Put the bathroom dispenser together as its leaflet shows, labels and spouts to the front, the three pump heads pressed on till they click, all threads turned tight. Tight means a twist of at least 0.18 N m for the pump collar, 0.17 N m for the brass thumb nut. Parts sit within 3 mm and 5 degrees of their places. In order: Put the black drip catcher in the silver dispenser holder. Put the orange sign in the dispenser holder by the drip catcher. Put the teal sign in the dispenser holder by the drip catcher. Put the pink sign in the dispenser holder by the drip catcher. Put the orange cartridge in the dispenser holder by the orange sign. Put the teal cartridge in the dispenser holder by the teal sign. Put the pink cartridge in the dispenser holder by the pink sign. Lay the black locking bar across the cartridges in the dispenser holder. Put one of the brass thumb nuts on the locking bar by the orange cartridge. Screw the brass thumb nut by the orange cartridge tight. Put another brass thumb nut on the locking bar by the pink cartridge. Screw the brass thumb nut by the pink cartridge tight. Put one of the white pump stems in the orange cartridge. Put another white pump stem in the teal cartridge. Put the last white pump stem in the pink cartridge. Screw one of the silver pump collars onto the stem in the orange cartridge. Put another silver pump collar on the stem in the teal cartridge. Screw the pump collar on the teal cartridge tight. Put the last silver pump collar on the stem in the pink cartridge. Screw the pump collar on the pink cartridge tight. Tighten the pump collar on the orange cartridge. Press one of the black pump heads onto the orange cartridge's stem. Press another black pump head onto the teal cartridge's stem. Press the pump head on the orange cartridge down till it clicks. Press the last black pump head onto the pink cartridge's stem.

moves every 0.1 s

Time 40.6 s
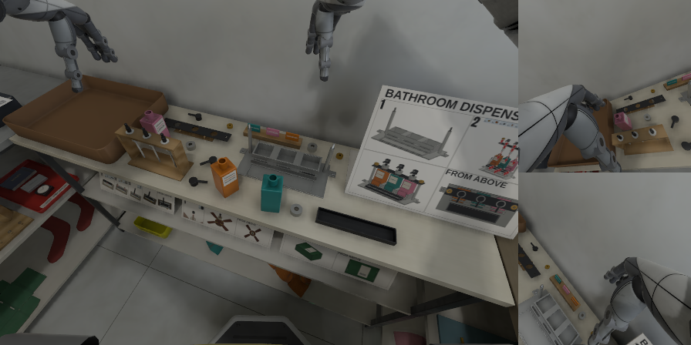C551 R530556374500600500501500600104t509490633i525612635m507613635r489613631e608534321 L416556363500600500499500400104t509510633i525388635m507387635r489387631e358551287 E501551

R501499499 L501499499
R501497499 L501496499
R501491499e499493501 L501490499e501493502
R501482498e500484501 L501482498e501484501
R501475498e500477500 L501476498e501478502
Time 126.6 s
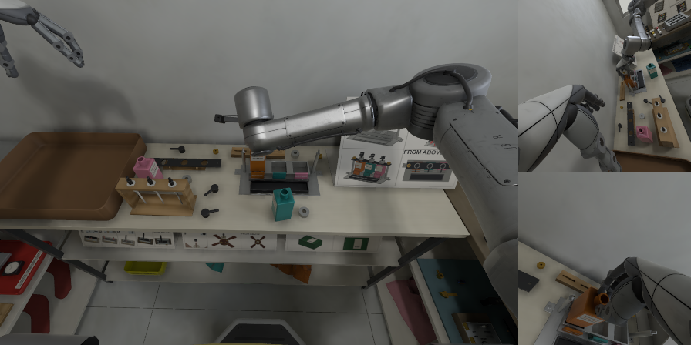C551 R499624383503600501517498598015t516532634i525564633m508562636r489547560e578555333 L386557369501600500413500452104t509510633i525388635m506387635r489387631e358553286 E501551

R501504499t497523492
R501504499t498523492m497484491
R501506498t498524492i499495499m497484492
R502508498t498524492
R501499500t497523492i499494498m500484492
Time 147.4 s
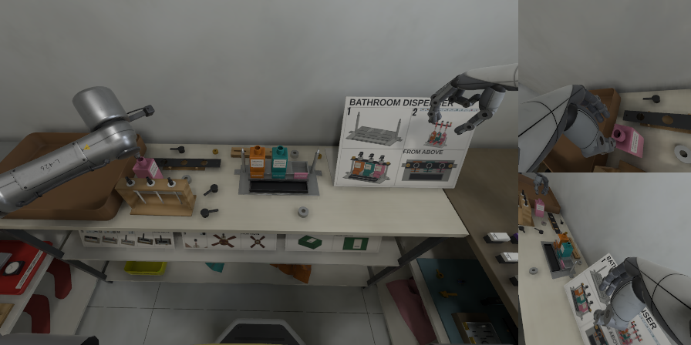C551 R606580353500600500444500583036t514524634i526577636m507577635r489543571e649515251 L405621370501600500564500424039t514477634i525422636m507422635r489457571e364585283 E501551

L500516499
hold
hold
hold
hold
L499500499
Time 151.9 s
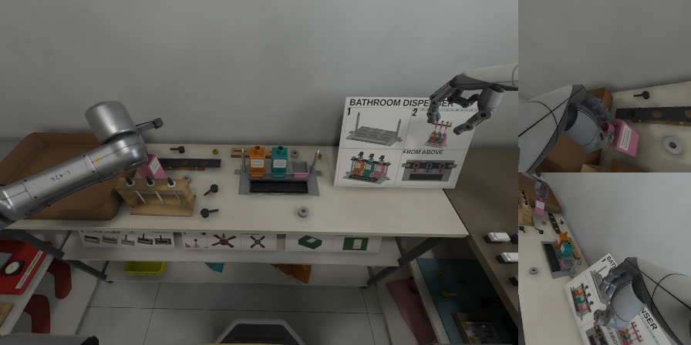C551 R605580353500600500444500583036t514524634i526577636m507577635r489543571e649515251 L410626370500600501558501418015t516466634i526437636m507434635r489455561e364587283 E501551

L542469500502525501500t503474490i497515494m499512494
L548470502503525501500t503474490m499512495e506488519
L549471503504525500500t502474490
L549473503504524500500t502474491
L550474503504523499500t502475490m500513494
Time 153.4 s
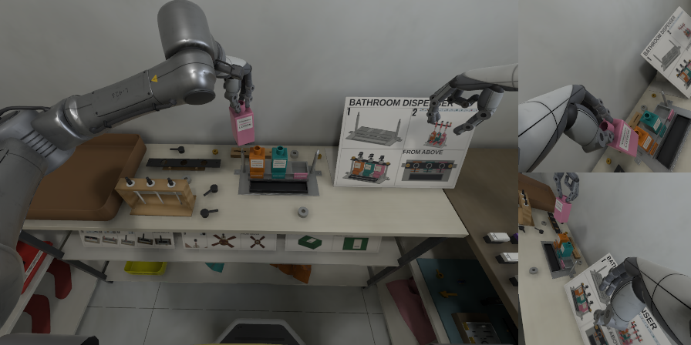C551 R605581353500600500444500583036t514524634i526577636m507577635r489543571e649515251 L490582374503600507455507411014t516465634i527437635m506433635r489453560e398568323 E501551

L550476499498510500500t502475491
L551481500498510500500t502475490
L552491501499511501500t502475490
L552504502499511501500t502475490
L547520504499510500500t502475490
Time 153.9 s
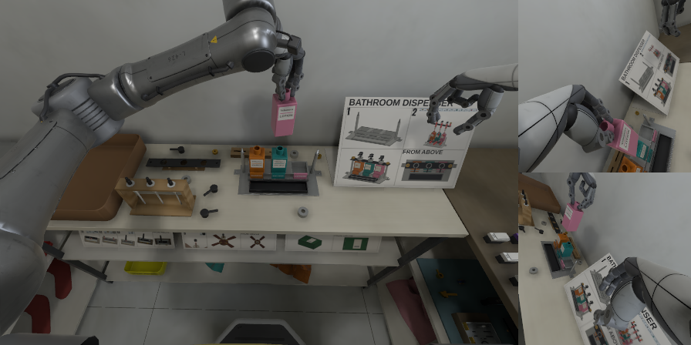C551 R605580353500600500444500583036t514524634i526577636m507577635r489543571e648515251 L516575375502600502440503420014t516465634i527437635m506433635r489453560e422561333 E501551

L538534505499509500500t502475491
L527545506499507500500t502475491
L519550506500505500500t502475491
L513554505501504499500t502475490e510528494
L509555505501503499500t502475490
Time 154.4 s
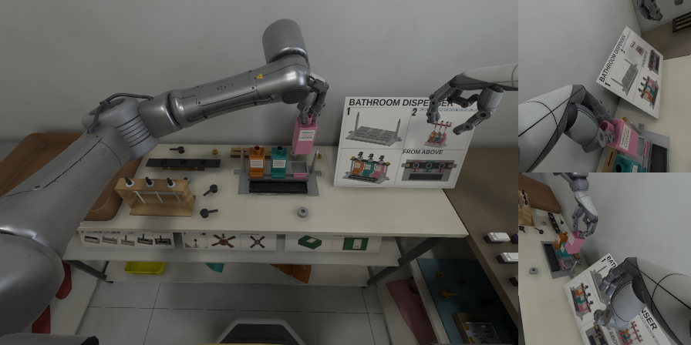C551 R605580353500600500444500583036t514524634i526577636m507577635r489543571e648515251 L534600379500600500429500430014t516465634i527438635m506434635r489453560e434572333 E501551

L504551505500502499500t502475490
L501543504500501499500t502475491i496515494
L500533502501501500500t502475491
L499523501t502475491
L498512500t502475490
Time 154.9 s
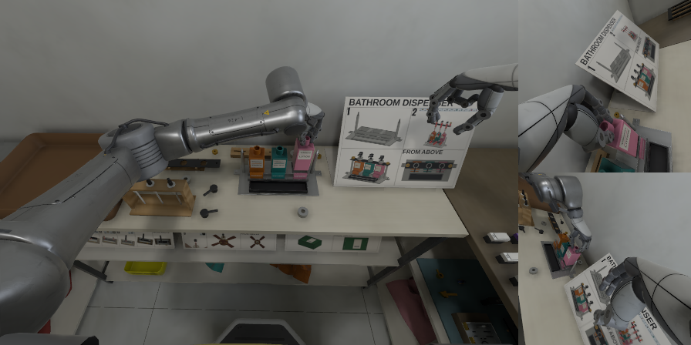C551 R605580353500600500444500583036t514524634i526577636m507577635r489543571e648515251 L536620381500600499427499432014t516465634i527438635m506434635r489453560e436582329 E501551

Lt502475490
Lt502475490
Lt502475490
Lt502475491
Lt502475491
Lt502475491
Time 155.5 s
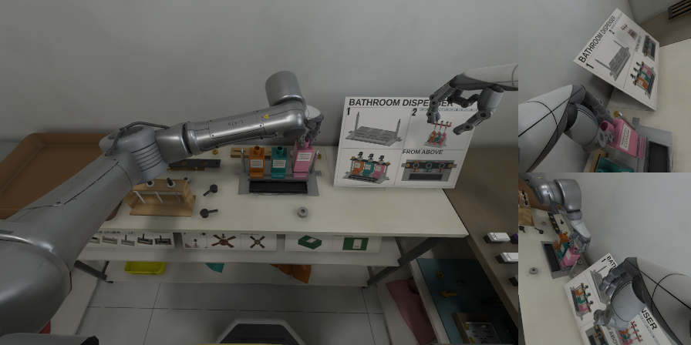C551 R605580353500600500444500583036t514524634i526577636m507577635r489543571e648515251 L536622381500600500427500432014t516465634i527438635m506434635r489453560e436583329 E501551

L498499499t502475490
Lt502475490
Lt502475490
Lt502475491
Lt502475491
L498499499501501499500t502475491
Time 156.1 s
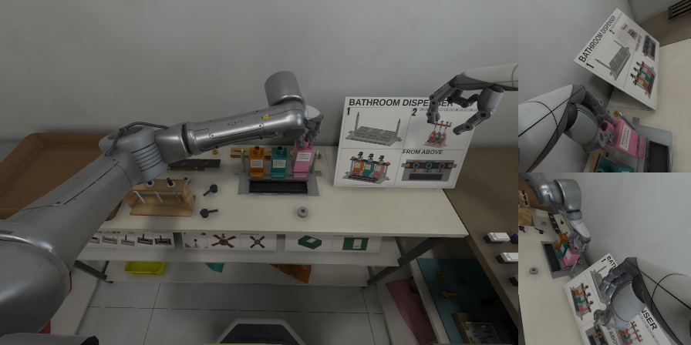C551 R605580353500600500444500583036t514524634i526577636m507577635r489543571e648515251 L535622381500600500427500432014t516465634i527438635m506434635r489453560e436583329 E501551

L498500500502503499500t502475491
L498501500502503500500t502475490
L498503499501502500500t502475490
L499504499t502475490
L499504499t502475491
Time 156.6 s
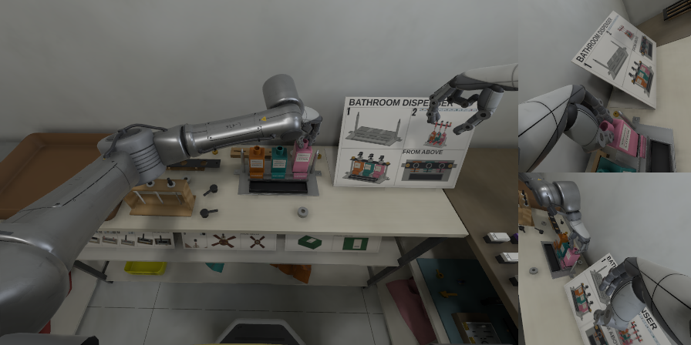C551 R605580353500600500444500583036t514524634i526577636m507577635r489543571e648515251 L535623381501600502424502435014t516465634i527438635m506434635r489453560e435584328 E501551

L499504499t502475491
L499504499t502475491
L499504499t502475491
L499504499t502475490
L499504498t502475490
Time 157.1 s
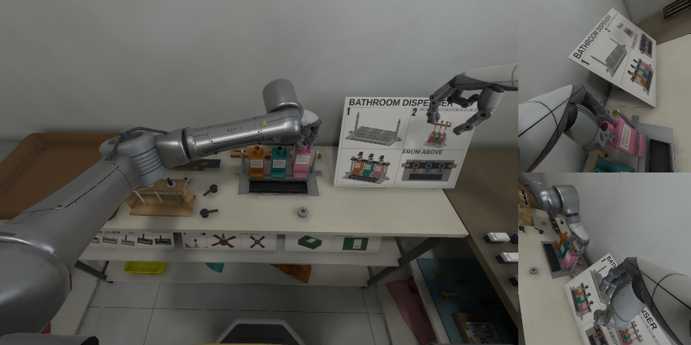C551 R605580353500600500444500583036t514524634i526577636m507577635r489543571e648515251 L535626382501600502424502435014t516465634i527438635m506434635r489453560e435586328 E501551

L499504498t502475491
L499504499t501475491
L499505499t501475491
L499505499t501475491i496515494
L499505499t501475491
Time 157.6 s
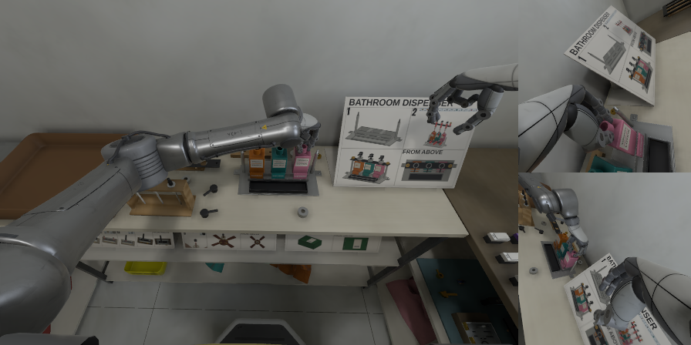C551 R605580353500600500444500583036t514524634i526577636m507577635r489543571e648515251 L535629382501600502424502435014t516465634i526438635m506434635r489453560e435588327 E501551

L499504498t501474491
L499504498t501474490
L499502499t501474490
L499501499t501474490
Lt501475490
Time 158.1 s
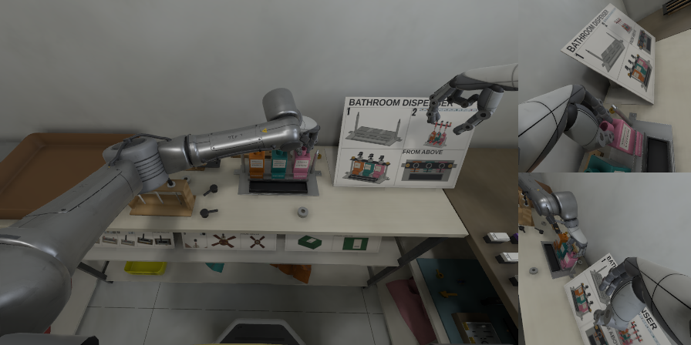C551 R605580353500600500444500583036t514524634i526577636m507577635r489543571e648515251 L535632382501600502424502435014t516465634i526438635m506434635r489453560e435589326 E501551

Lt501475490
Lt501475491
Lt501478492i497513495m500511495
Lt500491497i499505498m500505498
Lt500501500i500499500m500499500
hold
Li500499500m500499500
Lt500500499m500499500
Lt500501500i500498500m500498500
Lt499505500i500493500m500494500r500501502
Lt499509500i499487499m500490499r500502506
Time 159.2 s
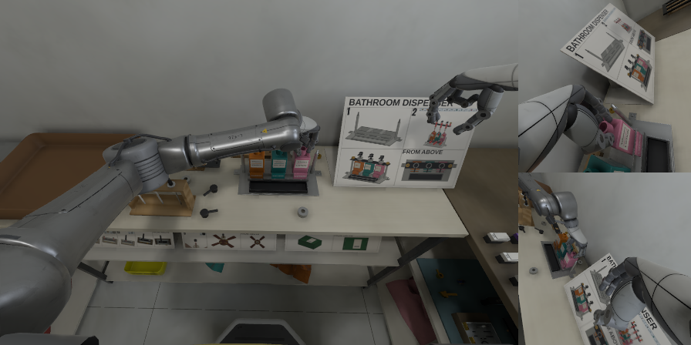C551 R605580353500600500444500583036t514524634i526577636m507577635r489543571e648515251 L535632381501600502424502435022t515469634i526433636m506429635r489453561e435589326 E501551

Lt499507500i499489500m500493500r500503507
Li499494500m500497500r500502507
Lr500501505
hold
hold
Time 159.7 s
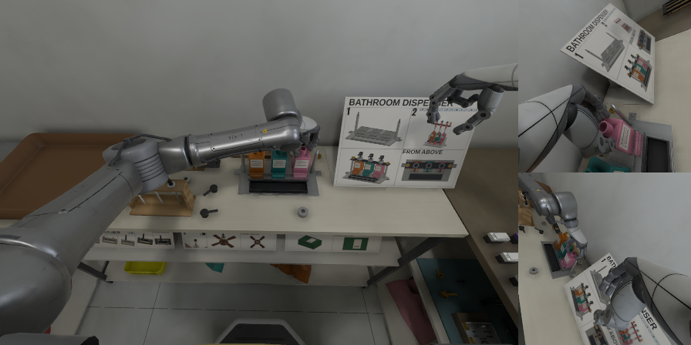C551 R605580353500600500444500583036t514524634i526577636m507577635r489543571e648515251 L535632381501600502424502435038t514476634i525423635m506422635r489457571e435589326 E501551

Lr500500501
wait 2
L497486499500497500500t499503500i500496500m501497500
L493473500500493500500t499506500i500494500m501494500
L480465501500484500500e490488505
L465466502500475500500m500497500
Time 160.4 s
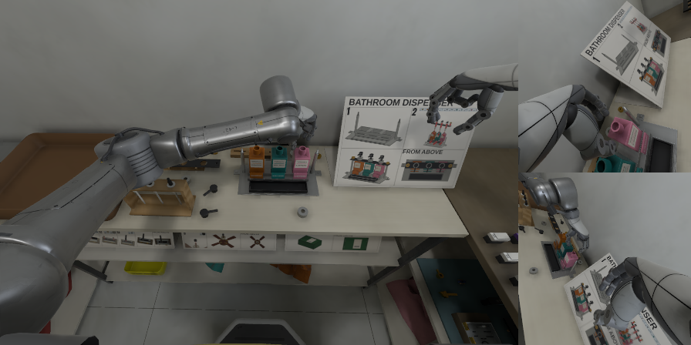C551 R605580353500600500444500583036t514524634i526577636m507577635r489543571e648515251 L529620382501600502437502423049t513482634i525417635m507417635r489457571e432586328 E501551

L452476503500473500500
L446490504500476500500
L443501505499480500500
L443508505499483500500e466507488
L443511504500485501500
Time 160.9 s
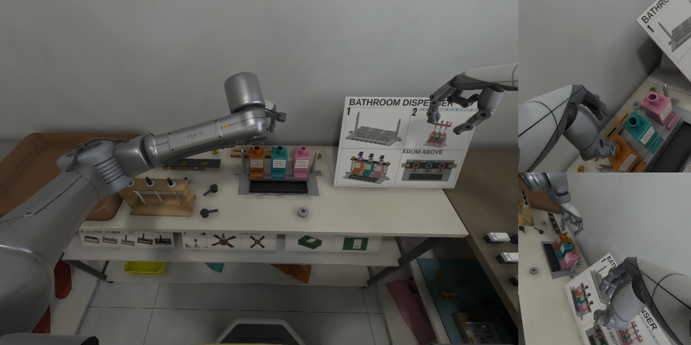C551 R605580353500600500444500583036t514524634i526577636m507577635r489543571e648515251 L501618385501600502471503404050t513482634i525417635m507416635r489457571e416589323 E501551

L444512504500487501500
L443512504499489501500
L443512504499491500500
L444512504500492500500e465501481
L444513504500494501500
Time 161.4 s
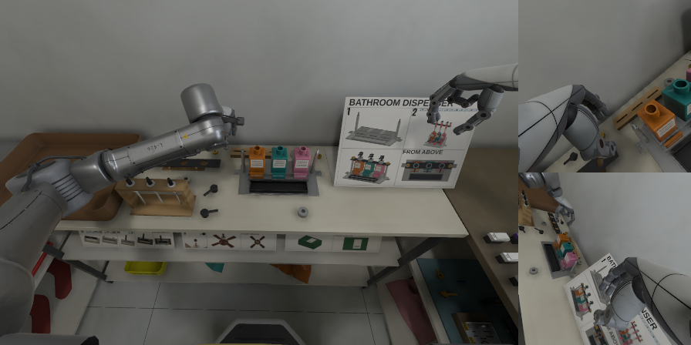C551 R605580353500600500444500583036t514524634i526577636m507577635r489543571e649515251 L472625387501600502489502401050t513482634i525417635m507416635r489457571e397592313 E501551

L445512504500495501500
L444512504500496500500
L446514504
L446518504500498500500e473497478
L450525504500497500500e478500479
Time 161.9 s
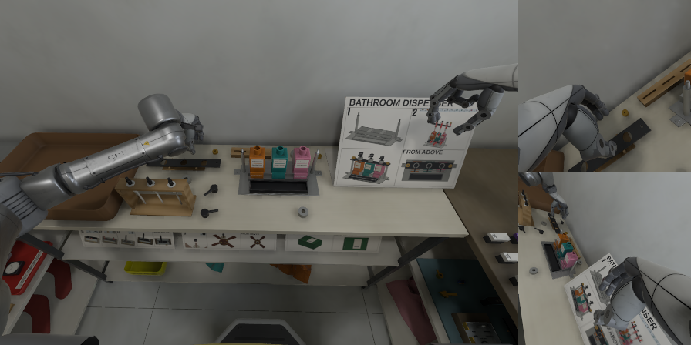C551 R605580353500600500444500583036t514524634i526577636m507577635r489543571e649515251 L446633389500600502494502400050t513482634i525417635m507416635r489457571e380591300 E501551

L455530504e484504481
L465533502501498500500e491509484
L475531501501498500500
L485525500500498500500
L492518499500498500500
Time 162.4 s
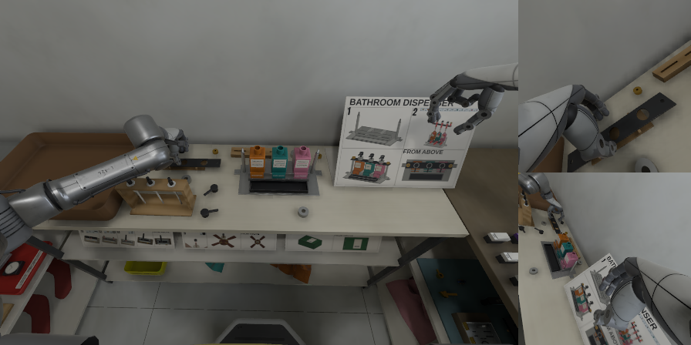C551 R605580353500600500444500583036t514524634i526577636m507577635r489543571e649515251 L429649391501600501498501400050t513482634i525417635m507416635r489457571e375594292 E501551

L497509499
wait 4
L500499499
hold
hold
L500499499
hold
hold
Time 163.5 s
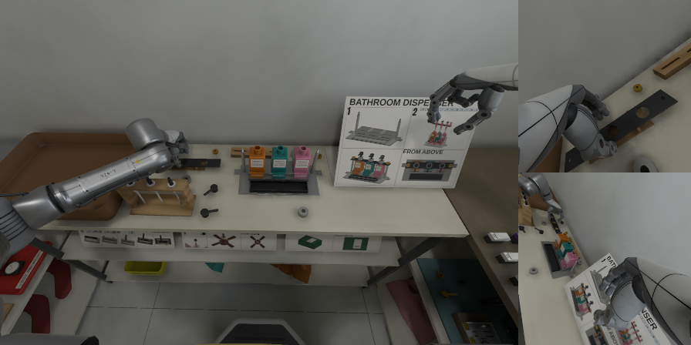C551 R605580353500600500444500583036t514524634i526577636m507577635r489543571e649515251 L428651391501600502499502400050t513482634i525417635m507416635r489457571e376596292 E501551

L499505500
L499510500500500501500
L499511500
L500509500
L500507499
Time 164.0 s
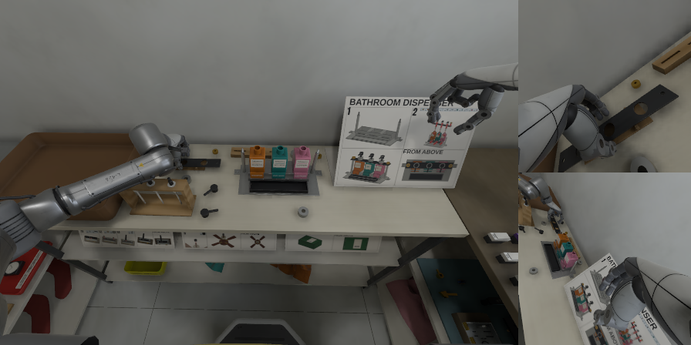C551 R605580353500600500444500583036t514524634i526577636m507577635r489543571e649515251 L428656391500600501498501400050t513482634i525417635m507416635r489457571e377598292 E501551

L499506498
hold
hold
hold
Lt501496500i500503500m500503500
Lt501495500i500505500m500505500
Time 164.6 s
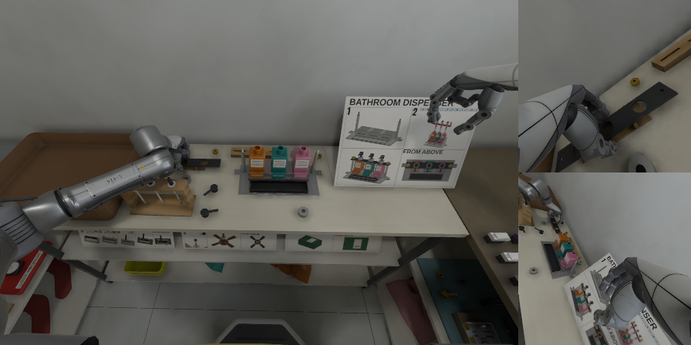C551 R605580353500600500444500583036t514524634i526577636m507577635r489543571e649515251 L428657391500600502499502400046t514480634i525418635m507418635r489457571e378599291 E501551

Lt501495500m500505500
Lt501496500i500505500m500505500
Li500505500m500505500
Lt500501500i500505500m500505500
Lt500496500i500501500m500501500
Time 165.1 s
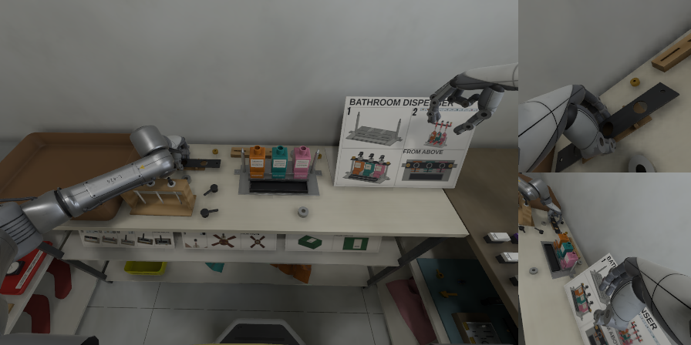C551 R605580353500600500444500583036t514524634i526577636m507577635r489543571e649515251 L428657391500600502499502400038t514479634i525425636m507425636r489457571e378599291 E501551

Lt501487498i500503499m500503498r500500497
Lt502479495i499506498m499506497
Lt501481495i499508498m499508497r500500497
Lt501481496i499511498m499511497r500500497
Lt501482496r500500497
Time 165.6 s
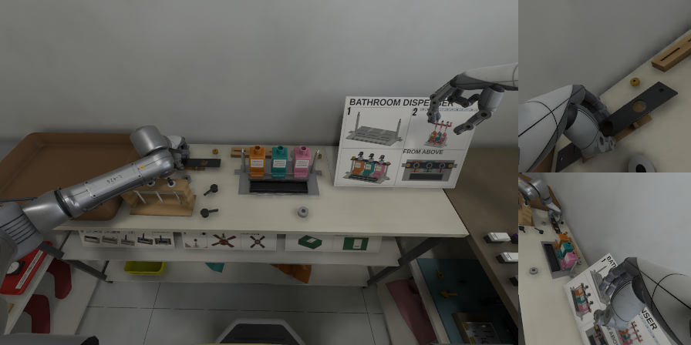C551 R605580353500600500444500583036t514524634i526577636m507577635r489543571e649515251 L428657391500600502499502400035t514475634i525423635m506423635r489456567e378599291 E501551

L500499499t501482496m500511497r500500497
Lt501480495r500499497
Lt501480495r500499497
L500496499t501480495r500499497
L500489499t501480495
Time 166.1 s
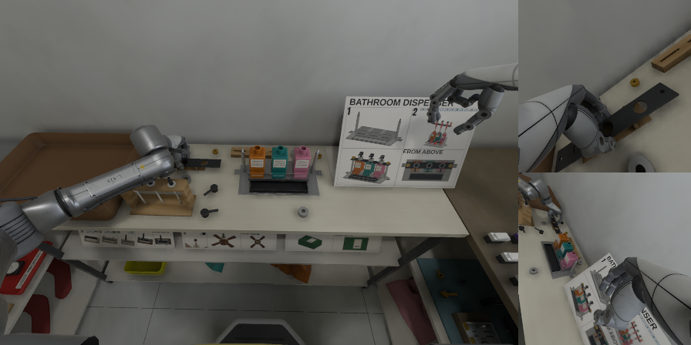C551 R605580353500600500444500583036t514524634i526577636m507577635r489543571e649515251 L428657391500600502499502400035t514475634i526424635m507424635r489455562e378599291 E501551

L501479499t501480495r500499498
L504469499t501480495
L510460499t501480495r500498499
L515453498t501480495e498480514
L522452497t501480495e502480517
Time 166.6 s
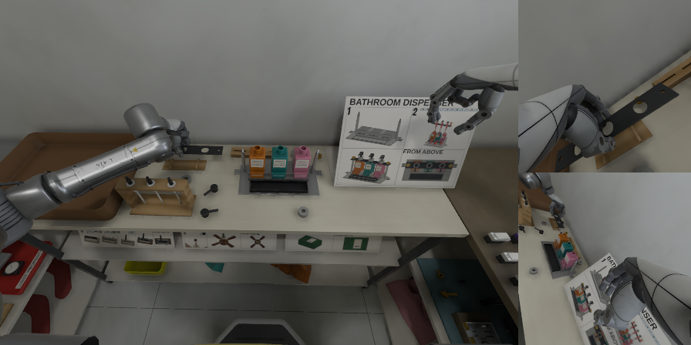C551 R605580353500600500444500583036t514524634i526577636m507577635r489543571e649515251 L433637391500600502499502400035t514475634i526425635m507424635r489453560e376592295 E501551

L530455496t501480495e510484521
L539463495t501480495e517490524
L546472494t501480495
L550480494t501480495
L552485494t501480495
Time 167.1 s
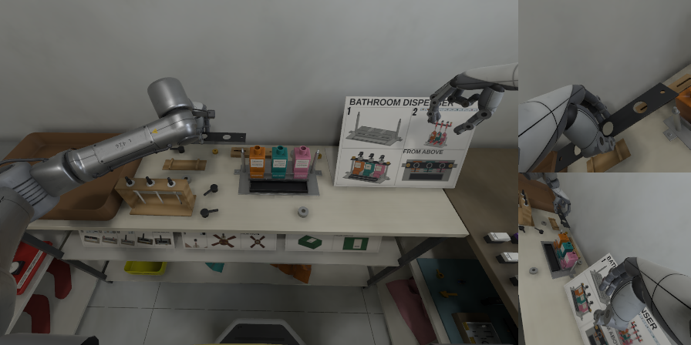C551 R605580353500600500444500583036t514524634i526577636m507577635r489543571e649515251 L457621389500600502499502400035t514475634i526425635m507424635r489453560e385588307 E501551

L552488493499500500500t501480495
L552489493t501480495
L552489494t501480495e540498523
L552489494t501480495e541496522
L552489493t501480495e543497520
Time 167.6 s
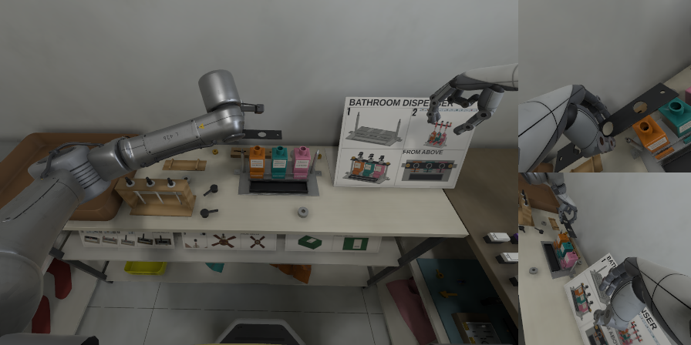C551 R605580353500600500444500583036t514524634i526577636m507577635r489543571e649515251 L485616386499600501499501400035t514475634i526425635m507424635r489453560e405588319 E501551

L552491493t501480495m500509497e545499517
L552495493t501480495e546498515
L551503493500500499500t501480495e545500511
L544512494t501480495
L533521495t501480495
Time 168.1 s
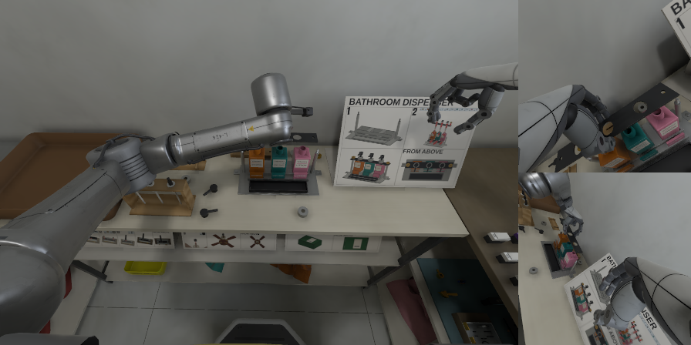C551 R605580353500600500444500583036t514524634i526577636m507577635r489543571e648515251 L511618383500600500499500400035t514475634i526425635m507424635r489453560e428589326 E501551

L520523497t501480495
L510519497t501480495
L503512498t501480495
Lt501480495
Lt501480495
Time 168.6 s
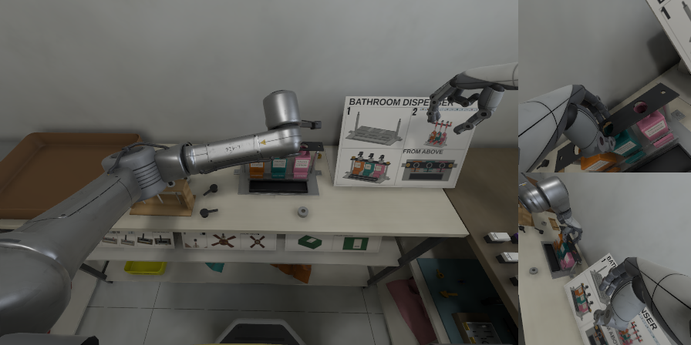C551 R605580353500600500444500583036t514524634i526577636m507577635r489543571e648515251 L516626383500600501499501400035t514475634i526425635m507424635r489453560e434593324 E501551

Lt501480495
Lt501480495
Lt501480495
Lt501480495
L498499499t501480495
Lt501480495
Lt501480495
Lt501480495
Lt501480495
Lt501480495
Lt501480495
L499500498501499499500t501480495
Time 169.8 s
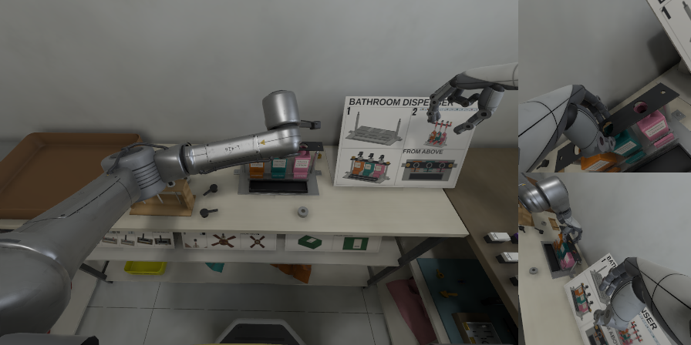C551 R605580353500600500444500583036t514524634i526577636m507577635r489543571e648515251 L516626383500600501499501400035t514475634i526425635m507424635r489453560e433593324 E501551

L499503498t501480495
L499504499t501480495
L499503499t501480495
L500502499t501480495
L499501500t501480495
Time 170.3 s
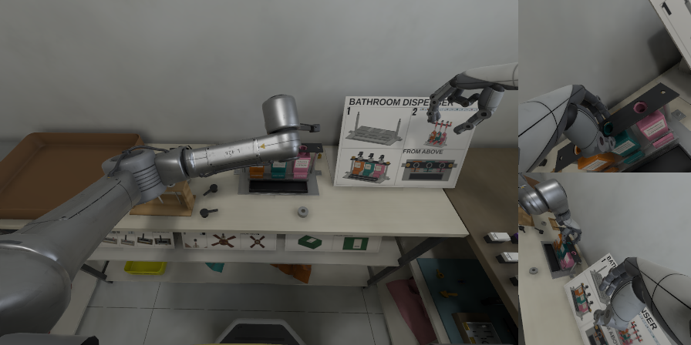C551 R605580353500600500444500583036t514524634i526577636m507577635r489543571e648515251 L516628383501600501500501400035t514475634i526425635m507424635r489453560e433594323 E501551

L498500500t501480495
L497500499t501480495
L498499498t501480495
L499499497t501480495
Lt501480495
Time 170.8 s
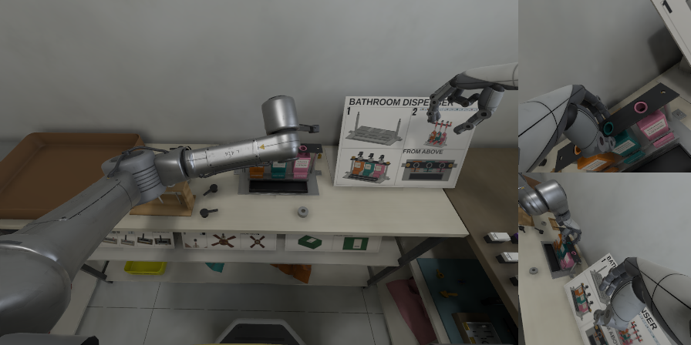C551 R605580353500600500444500583036t514524634i526577636m507577635r489543571e648515251 L516629383501600502500502400035t514475634i526425635m507424635r489453560e433595323 E501551

L500499498t501480495
L500499498t501480495
L500499499t501480495
L500500500t501480495
Lt501480495
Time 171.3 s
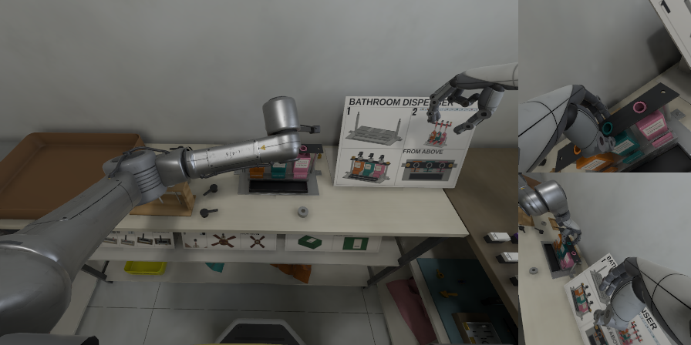C551 R605580353500600500444500583036t514524634i526577636m507577635r489543571e648515251 L516629383501600501500501400035t514475634i526425635m507424635r489453560e433595323 E501551

L499499500t501480495
L498499500t501480495
L497499500t501480495
L497499499t501480495
L498499498t501480495
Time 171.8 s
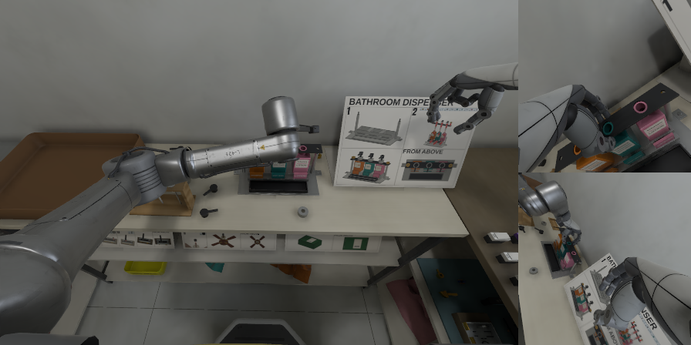C551 R605580353500600500444500583036t514524634i526577636m507577635r489543571e648515251 L516629383501600501500501400035t514475634i526425635m507424635r489453560e433595323 E501551

L499499497t501480495
Lt501480495
L500499498t501480495
Lt501480495
L500500499t502480495
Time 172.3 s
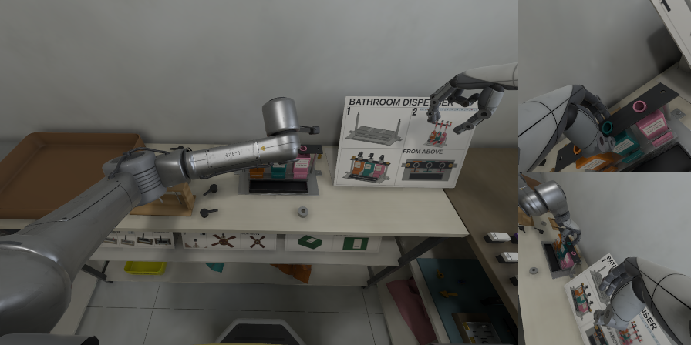C551 R605580353500600500444500583036t514524634i526577636m507577635r489543571e648515251 L516629382501600501500501400035t514475634i526425635m507424635r489453560e433595323 E501551

L500500500t502480495
Lt502480495
L498500499t502480495
L498502499t502480495
L498503499t502480495
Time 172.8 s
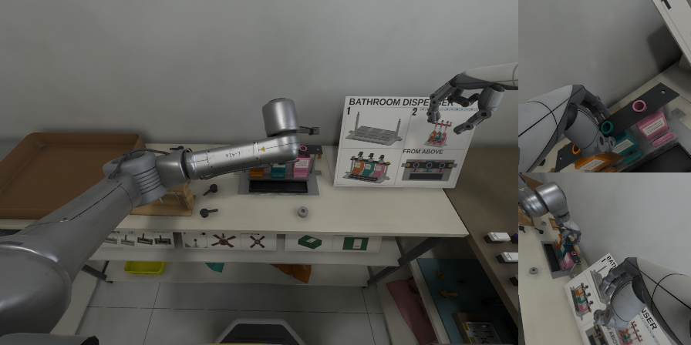C551 R605580353500600500444500583036t514524634i526577636m507577635r489543571e648515251 L516630383501600501500501400035t514475634i526425635m507424635r489453560e433596323 E501551

L499503499t502480495
L499502499t502480495
L499501499t502480495
Lt502480495
Lt502480495m499509498
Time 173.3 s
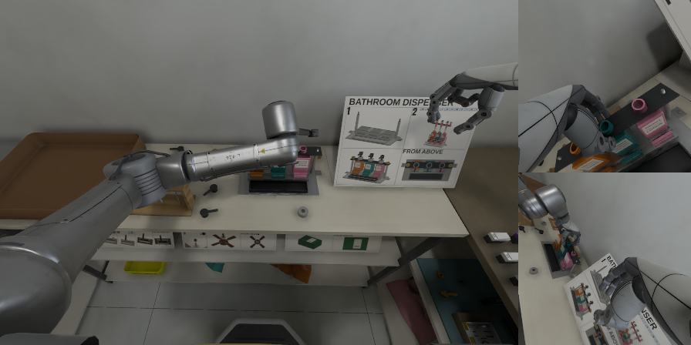C551 R605580353500600500444500583036t514524634i526577636m507577635r489543571e648515251 L516632383501600502500502400035t514475634i526425635m507424635r489453560e433596322 E501551

Lt502480495
Lt501483496i499509498m499508498
Lt500493499i499504499m500503499
Lt500501500i500499500m501500500
Lm500499500
